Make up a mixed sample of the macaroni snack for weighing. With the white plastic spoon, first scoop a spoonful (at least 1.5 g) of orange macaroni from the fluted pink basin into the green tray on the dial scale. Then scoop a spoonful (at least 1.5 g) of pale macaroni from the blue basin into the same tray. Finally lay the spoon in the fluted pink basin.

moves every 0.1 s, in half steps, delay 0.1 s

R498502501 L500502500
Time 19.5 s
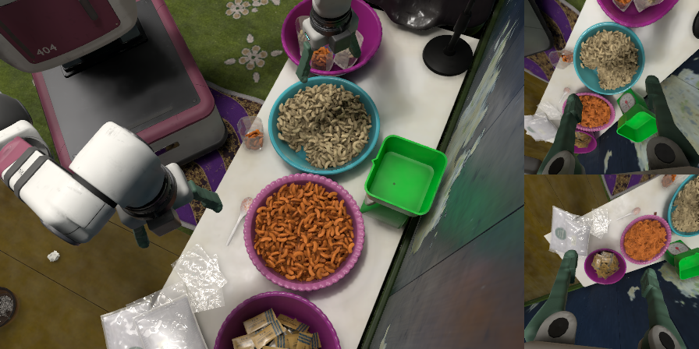C568 R455654289500600500590500543100e403619312 L514687375500600500590500543100e509631434

L500504500
L499508498500496500500
L498516494498490501500
L497524491496484501500
L495534487494478502500
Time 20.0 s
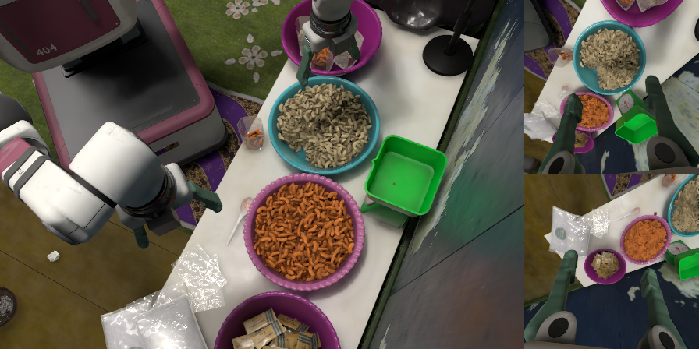C568 R455654289500600500590500543100e403619312 L514689375500600499588501548100e509634434

L493542481492472503500
L489550476493466505500
L483556472491460505500
L478562468492454507500
L470566460491450510500
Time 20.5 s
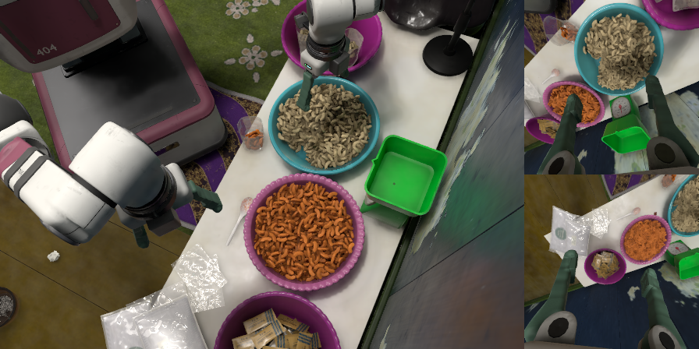C568 R455654289500600500590500543100e403619312 L510702369497600492568508573100e508650433

L463568452489446510500
L457566445490442512500
L448562438490440514500
L440560435492438518500
L432554431492436520500
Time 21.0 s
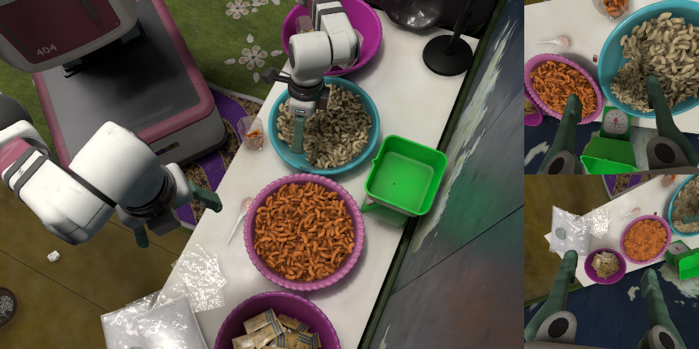C568 R455654289500600500590500543100e403619312 L499719354493598480520521596100e500675424

L427546427493436522500
L420538427494438524500
L416530428496440523500
L417520430496442525500
L418512434498444524500
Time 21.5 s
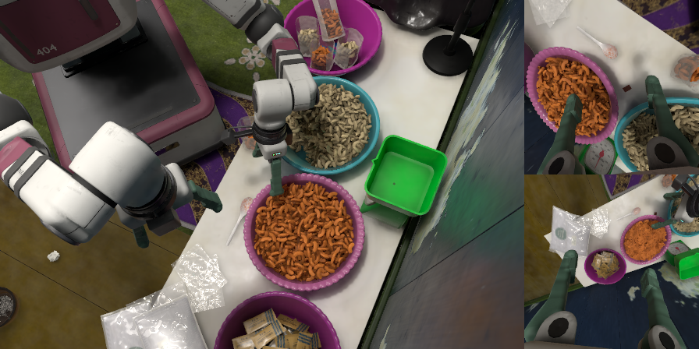C568 R455654289500600500590500543100e403619312 L477730334487594469459523588100e481696409

L421506440500448523500
L424500444500454523500
L431496451500458523500
L438492459501464521500
L448492468500470517500
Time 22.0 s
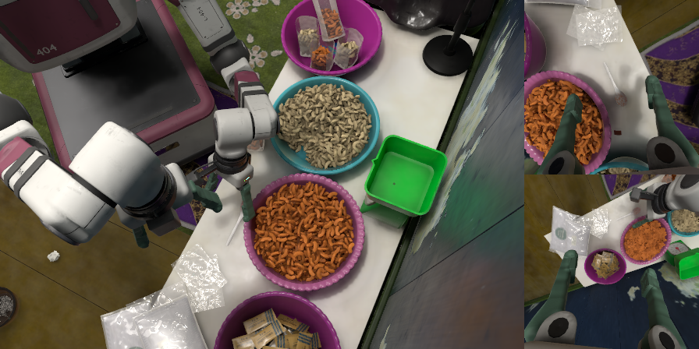C568 R455654289500600500590500543100e403619312 L457730318482591463420509560100e462704395

L459492475500476513500
L470494481502482510500
L481498488501490508500
L492500495
hold
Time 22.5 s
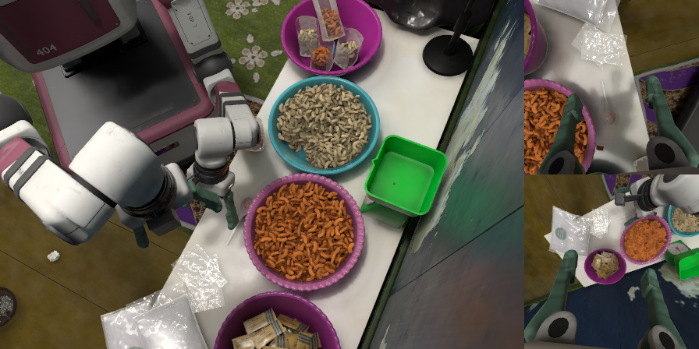C568 R455654289500600500590500543100e403619312 L448728313480590460411500545100e452704390

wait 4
L500504500
hold
L500504500
hold
hold
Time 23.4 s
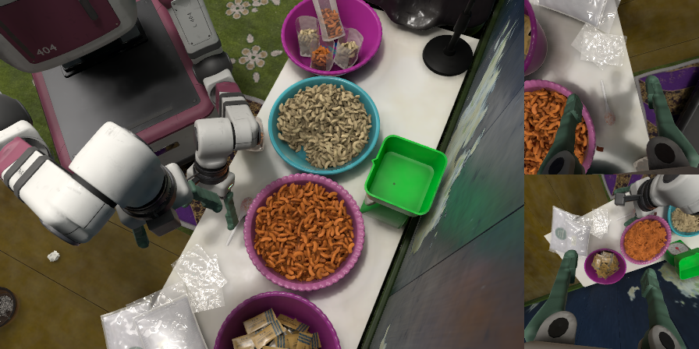C568 R455654289500600500590500543100e403619312 L448728313480589460411500545100e452704390

L500514500500500500460
L502526499502500499460
L504542501502500499460
L506552500501498497500
L508556499503500497500
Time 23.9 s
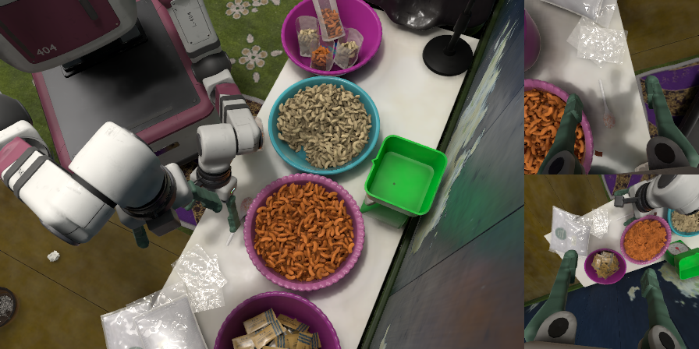C568 R455654289500600500590500543100e403619312 L449735313480590461411500545097e451705391

L508552499504500499466
L510546498502500499500
L510542498501500497500
L508538499503500497500
L506532498
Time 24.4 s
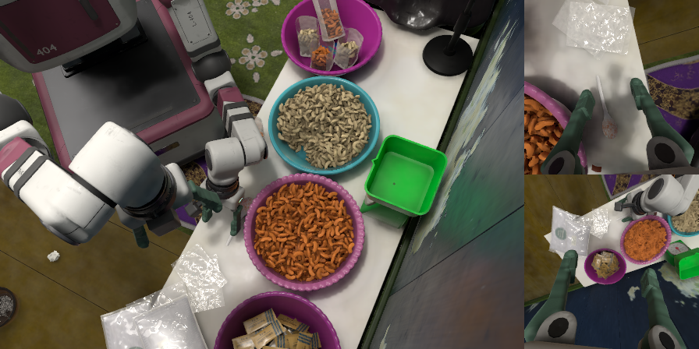C568 R455654289500600500590500543100e403619312 L451748313482591464411500545059e451705392

L504526499
L502522499502500499500
L500520500
L500518500
L501518502
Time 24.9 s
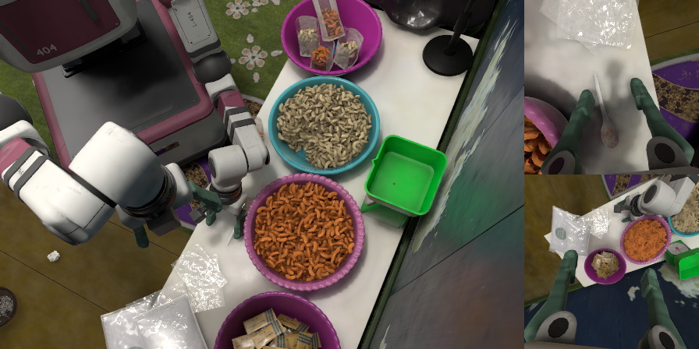C568 R455654289500600500590500543100e403619312 L452754312482592466411500545059e451705391

L500516500
L500514500502500499500
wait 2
R500504500
L500514500500500500490
L500510500500500500490
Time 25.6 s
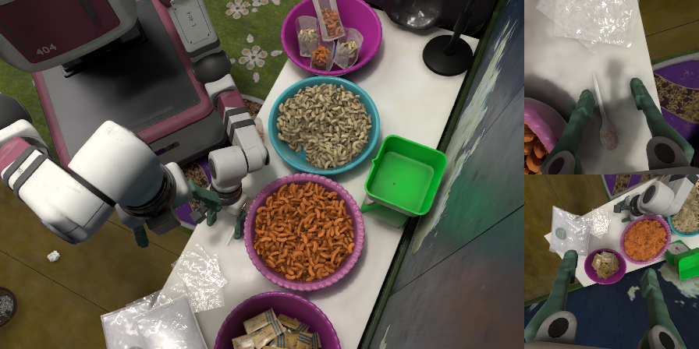C568 R455654289500600500590500543100e403619312 L452755312482592466411500545059e451705391

L500508500502500499490
L501506502502504499500
L499506504504510499490
L499506504505516496483
L500508506505520496472
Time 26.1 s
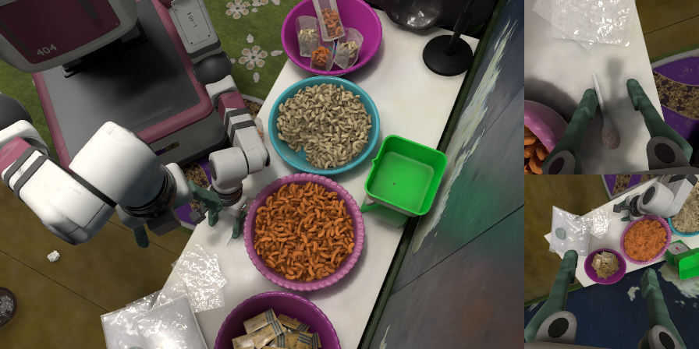C568 R455654289500600500590500543100e403619312 L452755313482593468413500550049e452705390

L500508506504524494500
L501508508504526494464
L503508508504528492500
L506510504502524493500
L507510502501514496500
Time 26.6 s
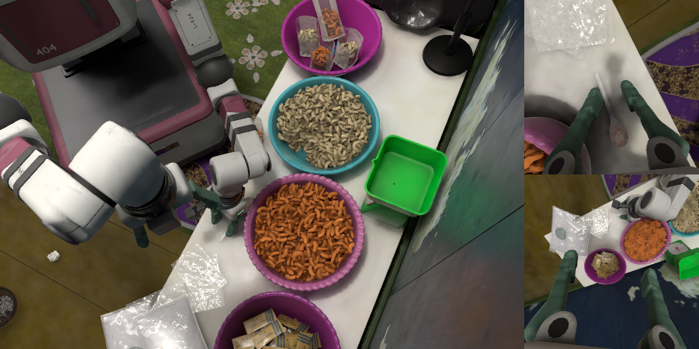C568 R455654289500600500590500543100e403619312 L451755314479595475427502568027e453704387

L508508497
L507508495499502498500
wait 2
L502510499
L502512499499500498487
hold
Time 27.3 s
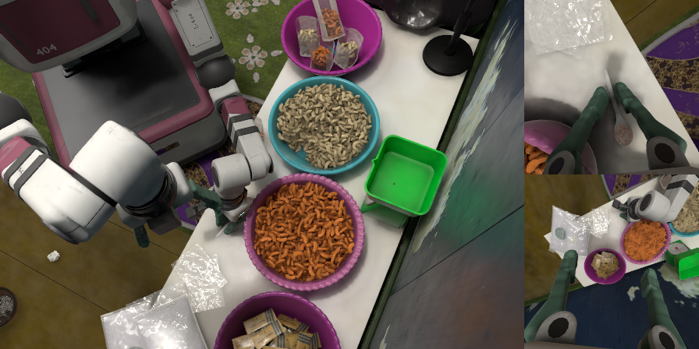C568 R455654289500600500590500543100e403619312 L452755314479595476430502571013e454703386

hold
hold
hold
hold
hold
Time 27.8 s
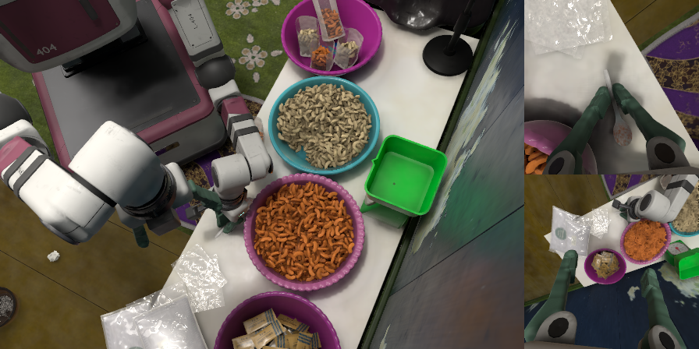C568 R455654289500600500590500543100e403619312 L452755314479595476430502571005e454703386

hold
hold
hold
hold
hold
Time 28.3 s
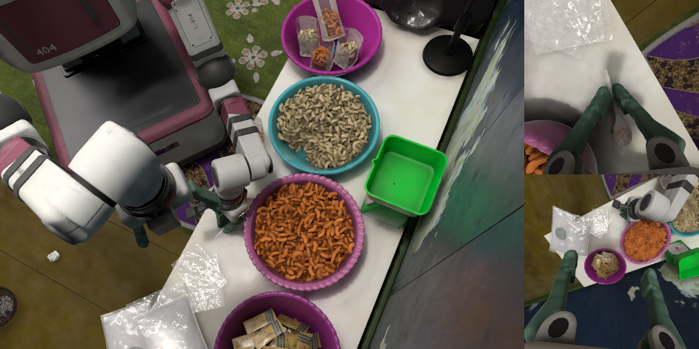C568 R455654289500600500590500543100e403619312 L452755314480595476430503571005e454703386

L500496500501500502500
L498482501498500505500
L496454501495500508500
L496432501493500511500
L500416494487498517500
L503406486482496521500
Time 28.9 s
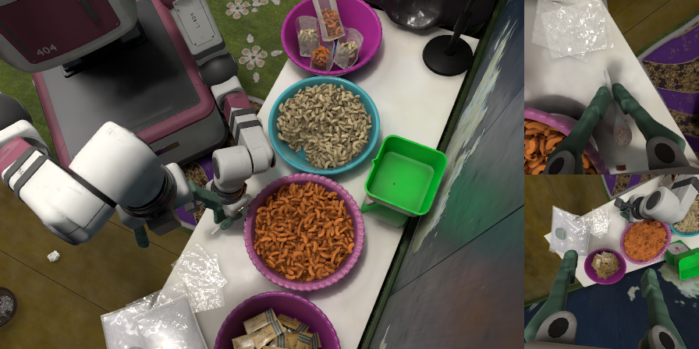C568 R455654289500600500590500543100e403619312 L452746314475593473429501571005e456703388

L511410479479496525500
L519424470477498525500
L526442461475498524500
L532458452473496525500
L538470446473496525500
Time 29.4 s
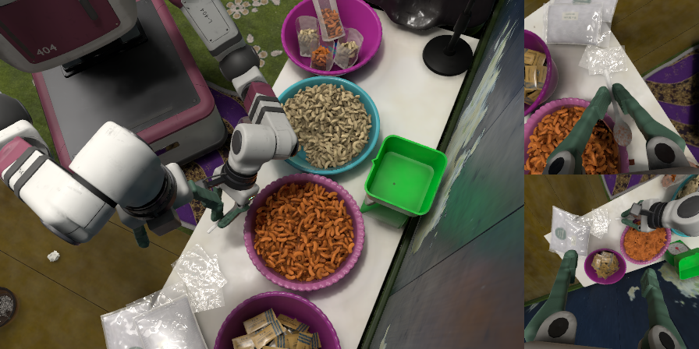C568 R455654289500600500590500543100e403619312 L456724307457578455427500569005e469699388

L543480442472496523500
L545488441474496522500
L546492441474496522500
L547494442474496522500
L544496446473494520500
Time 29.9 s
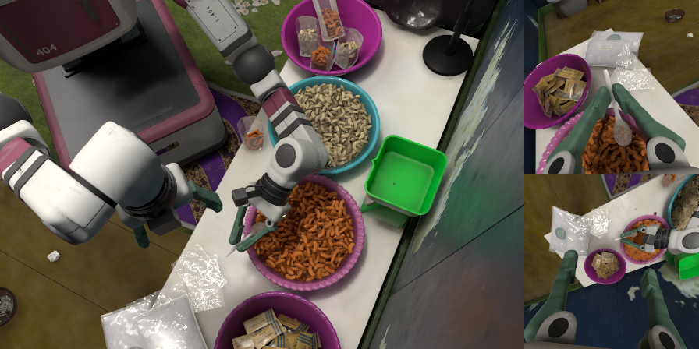C568 R455654289500600500590500543100e403619312 L467718292443554438426499567005e477693381

L534498458480496516500
L522500473488496509500
L512502485495498504500
hold
hold
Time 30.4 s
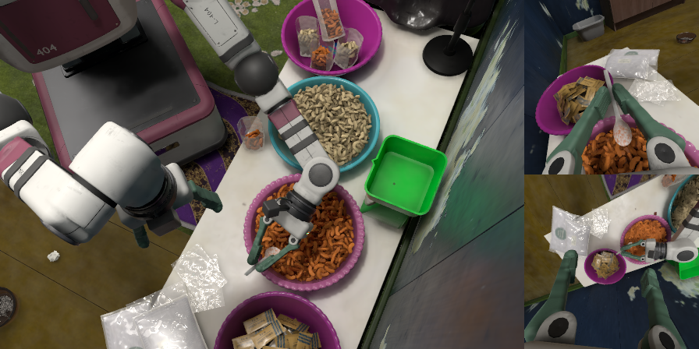C568 R455654289500600500590500543100e403619312 L475717283439536429424500565005e479686372

hold
L505510507
L511518513
L514524516502502499500
L517526517504502499500
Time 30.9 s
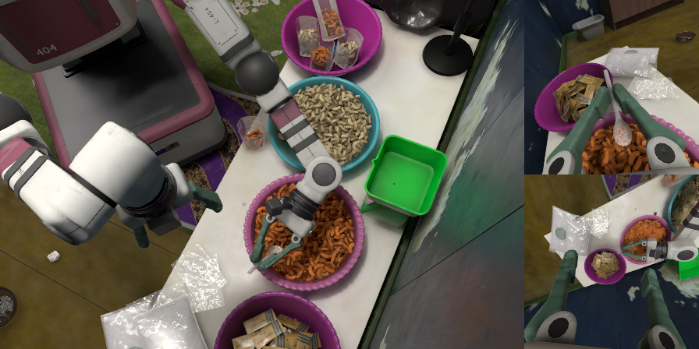C568 R455654289500600500590500543100e403619312 L476719284439536429424499565005e479686372

L517526517504502499500
L517526517504502499500
L516528515506502498500
L516528515507502495500
L514530514510502492500
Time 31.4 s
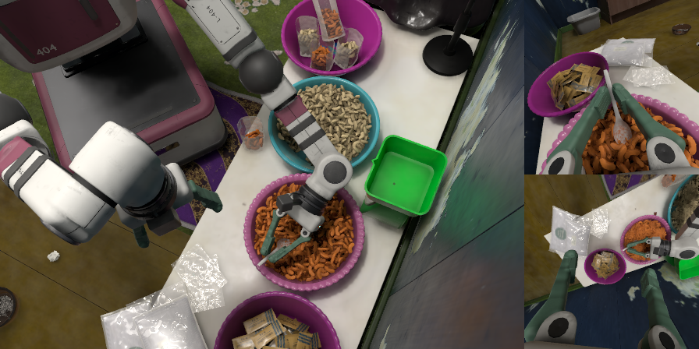C568 R455654289500600500590500543100e403619312 L481725289438540432425498567005e481684371

L513530512514502491500
L512530510517500488500
L510530509520500484500
L510532509523500481500
L510530509526500478500
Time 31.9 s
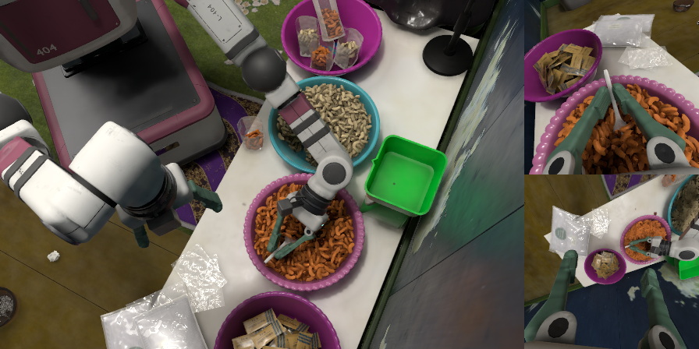C568 R455654289500600500590500543100e403619312 L483733292443556440426496567005e483683372

L508526510528502477500
L507522508528502477500
L508516505527500475500
L508512505527500475500
L506504506526500478500
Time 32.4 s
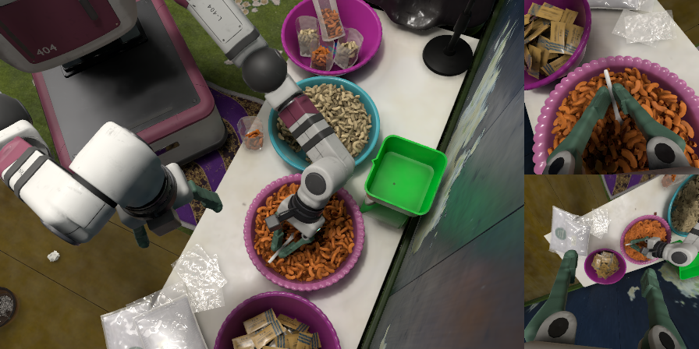C568 R455654289500600500590500543100e403619312 L485738295459581458425496566005e483683371

L506496506523500481500
L506486504520500484500
L503480503517500488500
L503478501511500490500
L503476501510500492500
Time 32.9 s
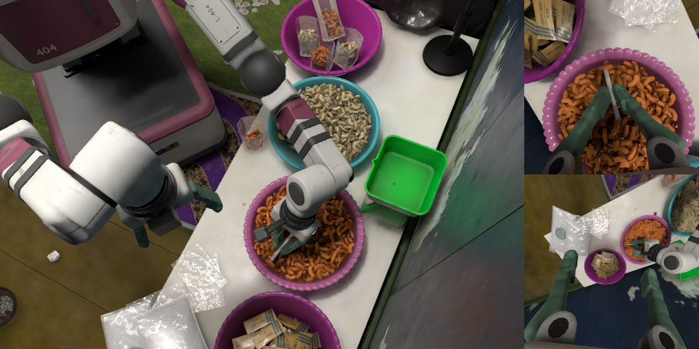C568 R455654289500600500590500543100e403619312 L487735296472592474424495565005e483680367

L501478502508500493500
L501482502506500494500
L500490500
hold
hold
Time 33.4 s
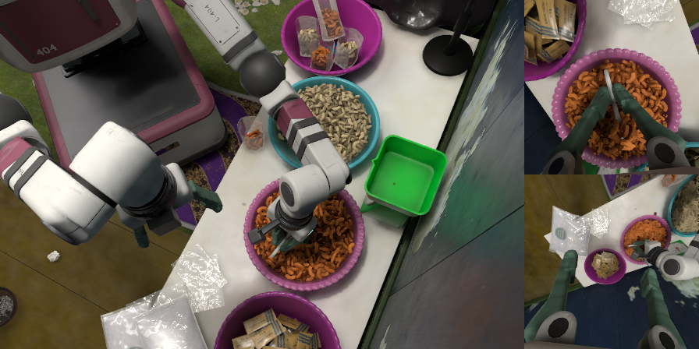C568 R455654289500600500590500543100e403619312 L487730297477595479424496565005e483679366

hold
hold
hold
hold
L504494501
L509482501
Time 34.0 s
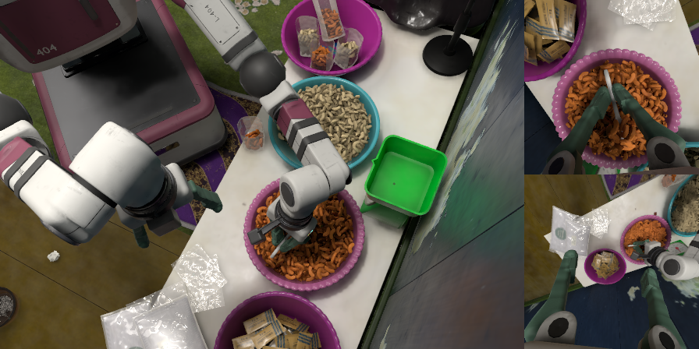C568 R455654289500600500590500543100e403619312 L487730297477595479424496565005e483679366

L514464503502498499500
L521450505502496499500
L528442507502494499500
L536442510
L546450515502498499500
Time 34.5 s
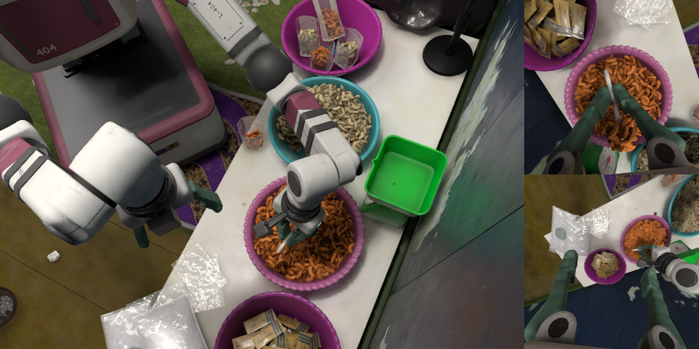C568 R455654289500600500590500543100e403619312 L492719298478595479422496562005e487675366

L559460521
L565472525
L569480526
L572488527500502500500
L572492527
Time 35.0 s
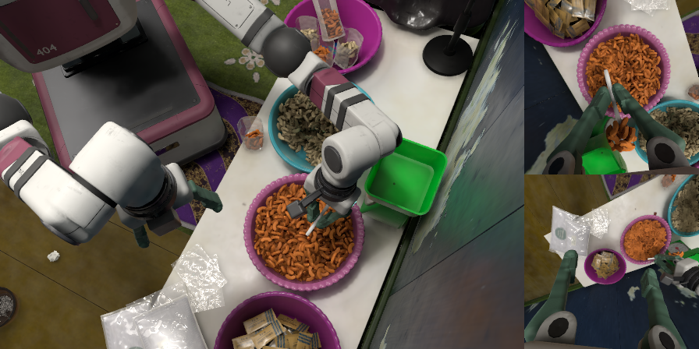C568 R455654289500600500590500543100e403619312 L508708304478596480421495562005e496666369

L572494529499504498500
L572494529
L569492526492502501500
L563488522484500502500
L550486516475498503500
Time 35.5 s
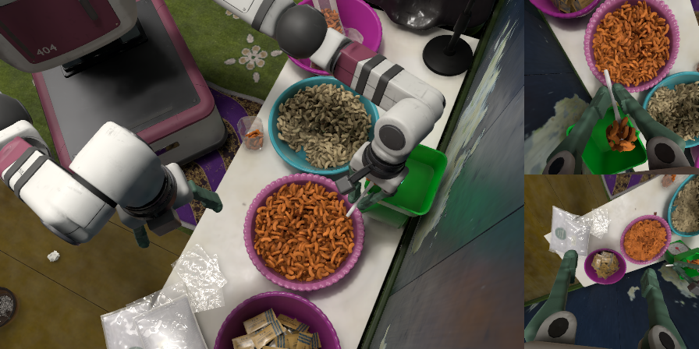C568 R455654289500600500590500543100e403619312 L527705312477595478423496564005e502654370

L535484509469498503500
L521484505465496504500
L513482502465496504500
L508484504463496505500
L505484502464496507500
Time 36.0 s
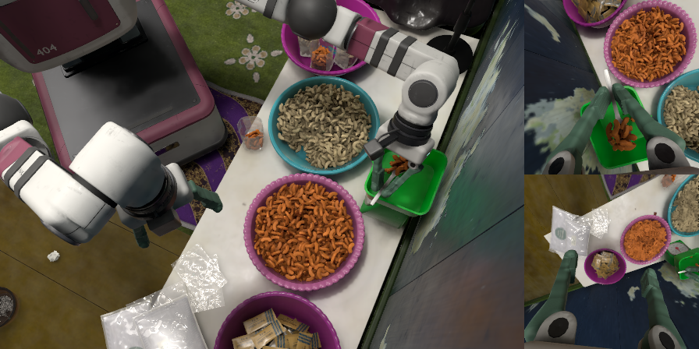C568 R455654289500600500590500543100e403619312 L536700314475584452421512561005e507657382

L506484504464496507500
L504486505463496505500
L505488507463494505500
L506488506465494504500
L507488508465494504500
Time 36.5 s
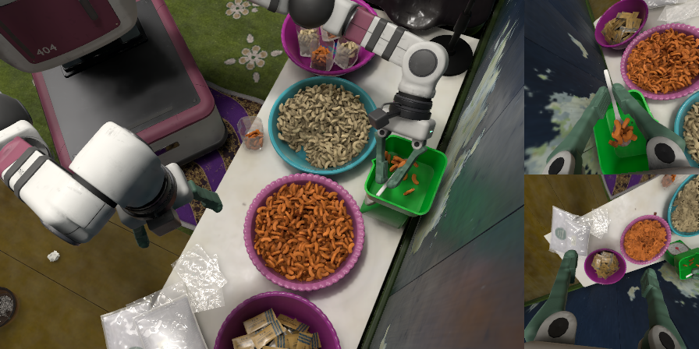C568 R455654289500600500590500543100e403619312 L537696316474562426418527551005e506666395

L507488508463492505500
L507490508463492505500
L508492510466492506500
L506494511466490506500
L506494511466488506500
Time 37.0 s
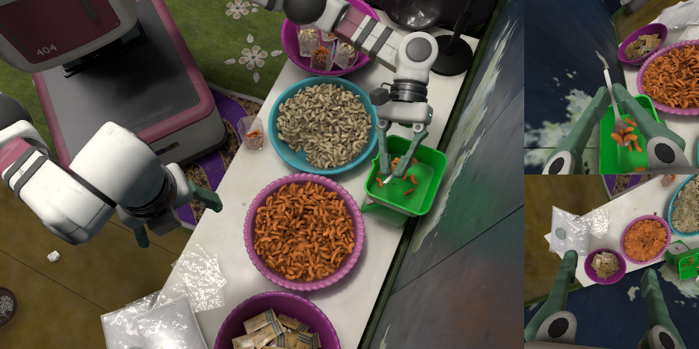C568 R455654289500600500590500543100e403619312 L540692318478533408414538534005e503674403

L509496512465488504500
L509498512465486504500
L509500512466484506500
L509500512468484505500
L507500512468486505500
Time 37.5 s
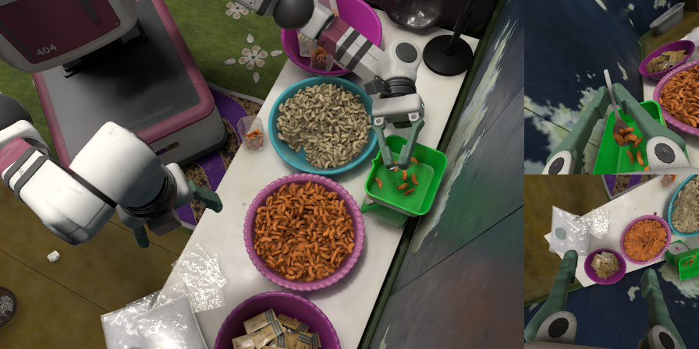C568 R455654289500600500590500543100e403619312 L542690322489502401409541510005e497683407

L507498512468486505500
L507494514467486503500
L505490515467486503500
L504486516465488504500
L502480516465490504500
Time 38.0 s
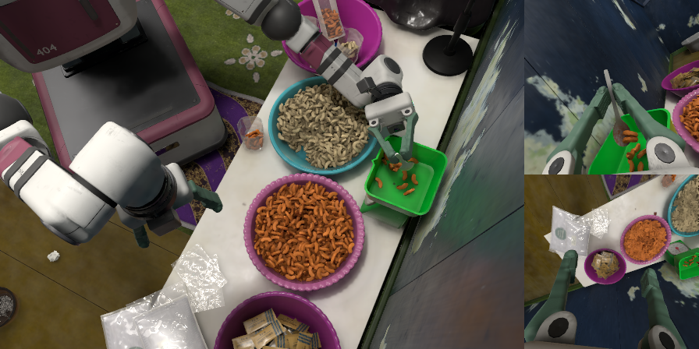C568 R455654289500600500590500543100e403619312 L543689326503471404408536486005e490689406

L504470518465492502500
L502464518467494502500
L502462516467498502500
L502464516468498501500
L500472513477498500500
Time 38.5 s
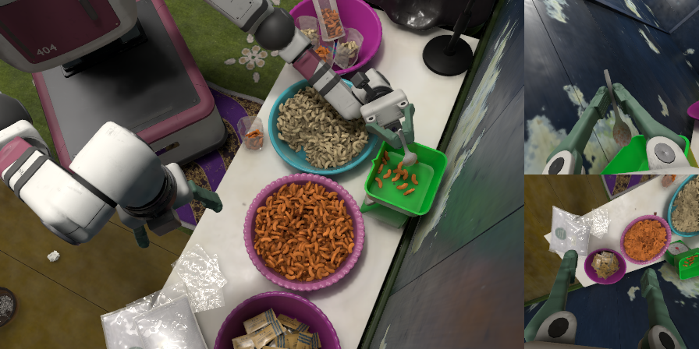C568 R455654289500600500590500543100e403619312 L544680331510443419408527470005e487691401

L499484509483500500500
L501494502
L502500499
hold
hold
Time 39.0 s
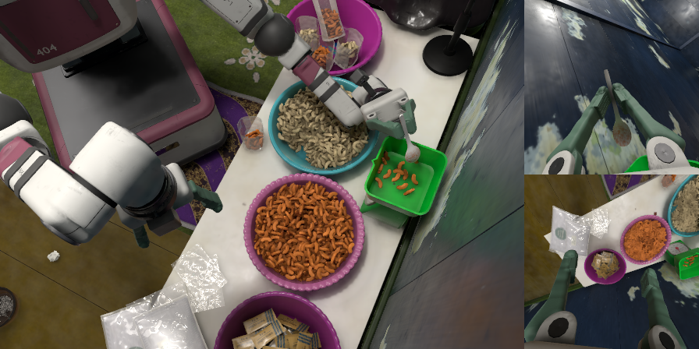C568 R455654289500600500590500543100e403619312 L544675333510432427409523466005e487691398

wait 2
L500506500503502501500
L496508499510506503500
L491512499517514506500
L489516500522520507500
L482520504525522506500
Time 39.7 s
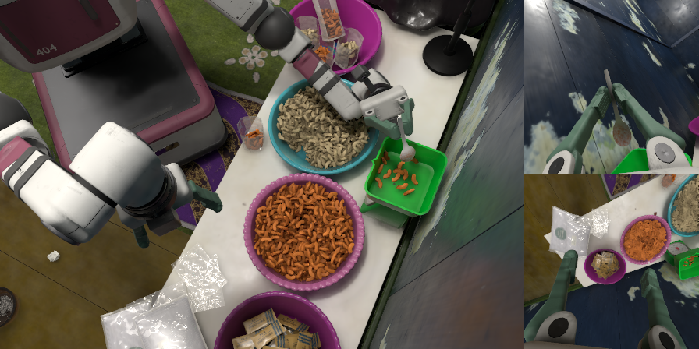C568 R455654289500600500590500543100e403619312 L542677333507440421406522475005e487691403

L474522510527522503500
L466524517528524501500
L457526522526526497500
L451526529523526494500
L446526532523526494500
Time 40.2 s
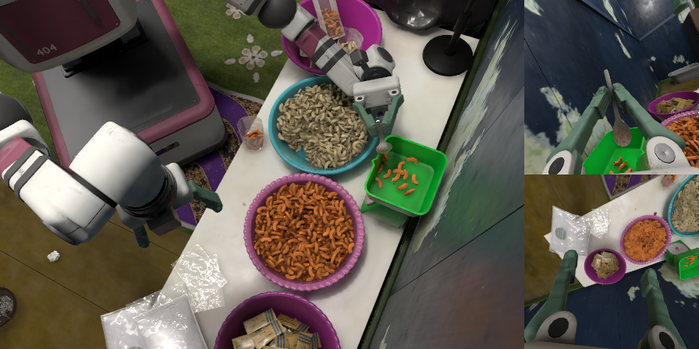C568 R455654289500600500590500543100e403619312 L533683337489461408403524502005e489690415

L443528531523526492500
L445530531523528492500
L448532527521528494500
L451534522521528494500
L454534519523528494500
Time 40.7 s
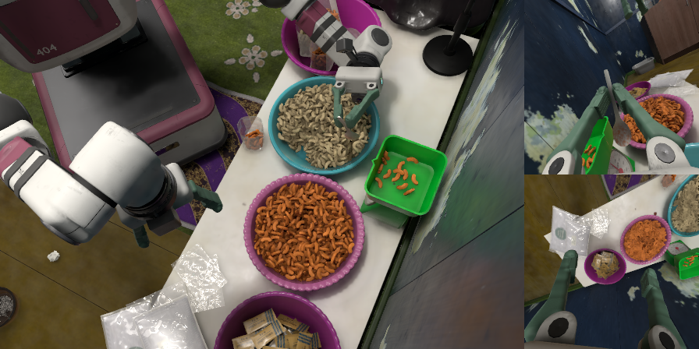C568 R455654289500600500590500543100e403619312 L518690345464483408409526531005e489687427

L457536518524528496500
L459538515524526496500
L459538515524526496500
L460538512524528496500
L462538512524528496500
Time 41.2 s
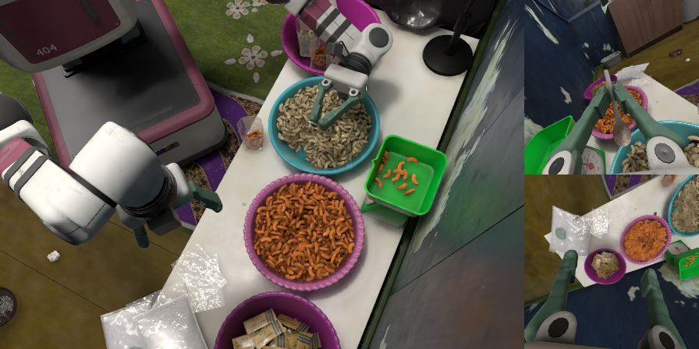C568 R455654289500600500590500543100e403619312 L506700349442504419421520558005e490685428

L462540512524526496500
L462542514523526494500
L465544515523526494500
L465546515523526494500
L468550516524526491500
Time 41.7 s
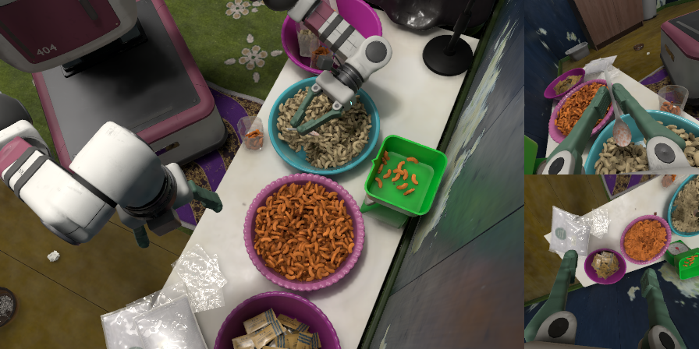C568 R455654289500600500590500543100e403619312 L496711353425523438438508578005e491686423

L475552520523526492500
L489548521519520493500
L501544519512514493500
L512538515506508494500
L519530510504502494500
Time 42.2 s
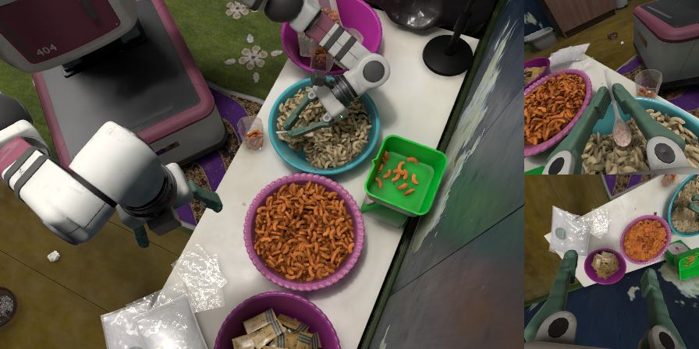C568 R455654289500600500590500543100e403619312 L492723358417537458454497589005e492686416

L521528510504500494500
L519528510505500492500
L519526510506500487500
L518526508507500485500
L515528507510500481500
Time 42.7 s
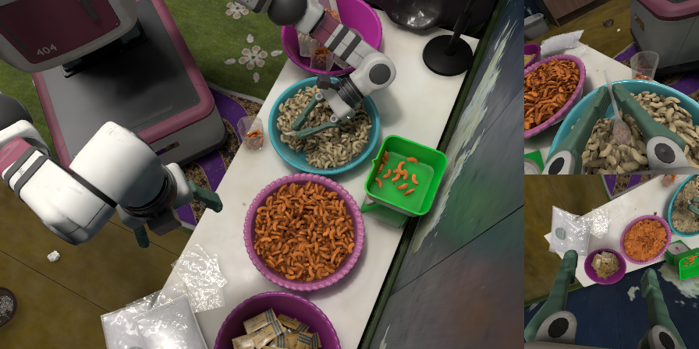C568 R455654289500600500590500543100e403619312 L497730361420545460454497589005e494685413

L513530506513500476500
L513530506516500473500
L513528506517498470500
L510524505516498469500
L510522505516500469500
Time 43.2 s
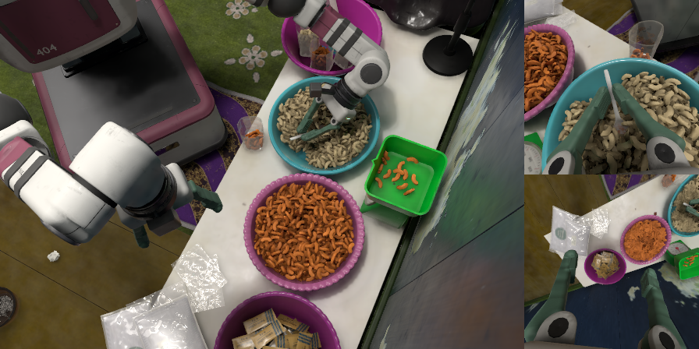C568 R455654289500600500590500543100e403619312 L500737362434568468453496588005e494684417

L510516505517500470500
L508510505517500470500
L508502505515500471500
L508494504514500474500
L506486504511500479500
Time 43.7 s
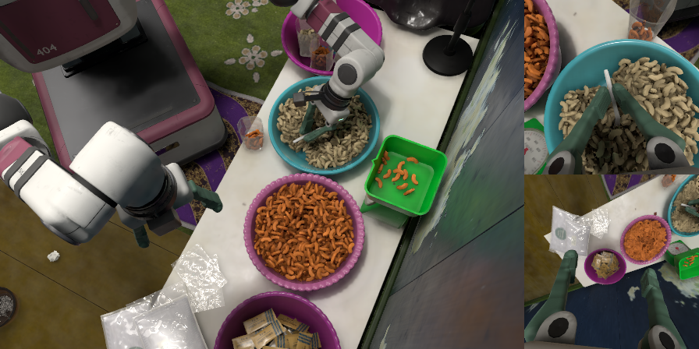C568 R455654289500600500590500543100e403619312 L502739364456588480452496587005e494683423

L505482502509500484500
L504478501509500488500
L503476501507500491500
L501478502505502492500
L501482502504502492500
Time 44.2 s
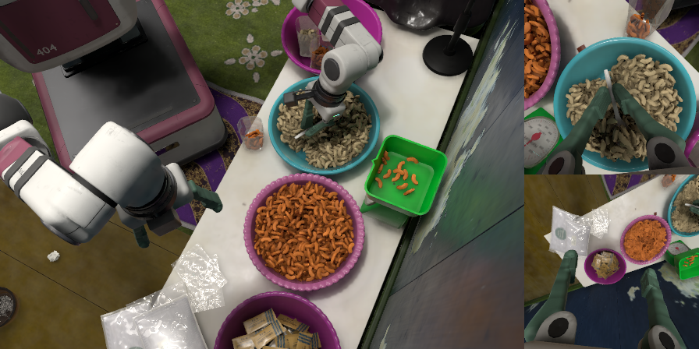C568 R455654289500600500590500543100e403619312 L503733364469594487451496587005e496680426

L500490500503500497500
hold
hold
hold
hold
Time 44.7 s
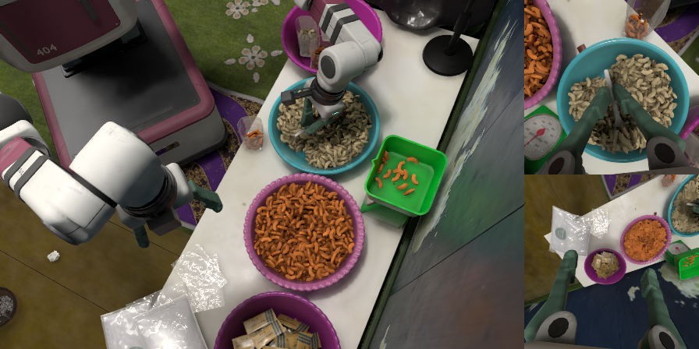C568 R455654289500600500590500543100e403619312 L503731364471595489451495587005e497679426

hold
hold
L504494494500496500500
L507484489500494500500
L513466483499488498500
